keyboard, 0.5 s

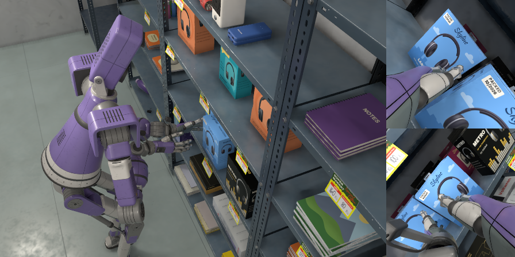R -93 1342 1301, 34 20 92, 90 20 -38, 33, tips 68 88 87, 32 131 108, 5 140 114, -21 132 110. L 46 1364 1325, 88 19 -44, -40 -20 -89, 33, tips 69 -88 86, 32 -131 109, 6 -140 115, -21 -132 110. Base. Camera 1467, 0 71 71, 100 0 0

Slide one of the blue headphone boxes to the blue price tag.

R> d21 s22 L> a7 r3 s3
